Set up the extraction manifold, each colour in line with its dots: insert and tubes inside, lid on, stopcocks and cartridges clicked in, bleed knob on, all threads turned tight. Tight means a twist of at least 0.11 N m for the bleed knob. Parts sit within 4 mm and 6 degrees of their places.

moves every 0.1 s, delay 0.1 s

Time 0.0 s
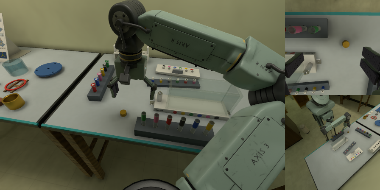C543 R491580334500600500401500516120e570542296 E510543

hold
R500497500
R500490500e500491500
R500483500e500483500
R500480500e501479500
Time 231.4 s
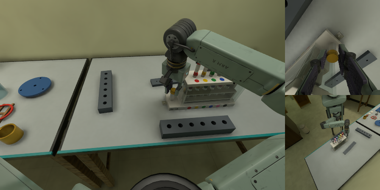C545 R532596351511598514421500562027e588552280 E526546

R498500502500542500500
R498500503499557500500
R499500503500561500500
R500500503500559500500
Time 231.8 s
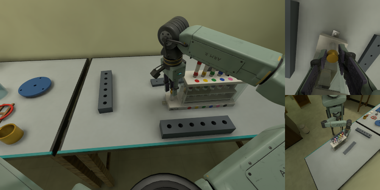C545 R531596352516599505469500595027e584547283 E526546

R501500503500552499500
R501500501500535499500
R501500499500516500505
R501500498500498500500
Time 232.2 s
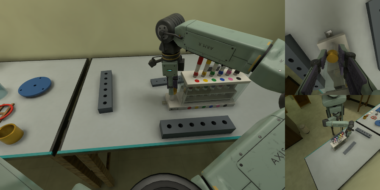C545 R531596354517598495529500596027e579540287 E526546

R500500497500487500500
R499500498500482500500
R499500499500482500500
R500500498500481500500
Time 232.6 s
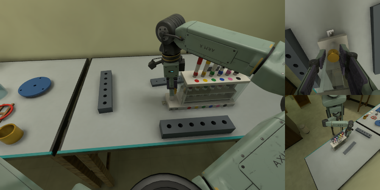C545 R531596353517598498513500599032e580541287 E526546

R500500498500478500500
R500501497500464500500
R500501496499450500500
R502500496499445500500
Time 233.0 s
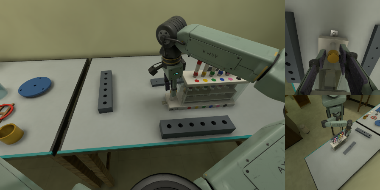C545 R531596352517598506470500595032e583544285 E526546

R503500497500448500493
R503500498500464500500
R501500500500487500500
R499500501499518500500
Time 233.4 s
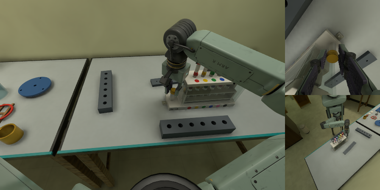C545 R532596351510598514421500561027e588552279 E526546

R498500502499542500500
R499500504500557499500
R499500504500561499500
R501500504500559500500
